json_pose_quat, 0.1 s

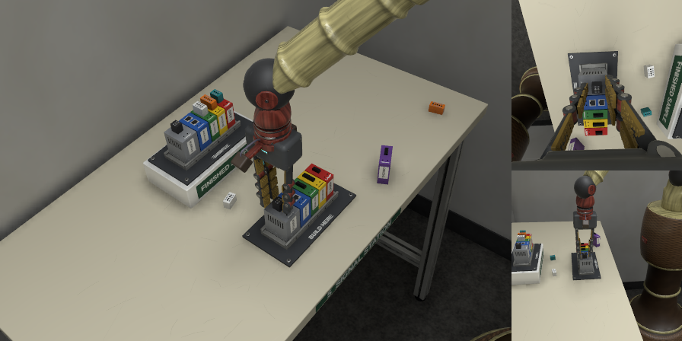R 645 264 986, 1 -1 -100, 98 -18 1, 32. Camera 245 895 1842, 40 -57 -72, -86 -50 -8
{"arm": {"position": [0.645, 0.264, 0.986], "rotation": [0.004, 0.767, 0.642, 0.001], "gripper": 0.032}}

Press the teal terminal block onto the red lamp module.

{"arm": {"position": [0.646, 0.264, 0.995]}}
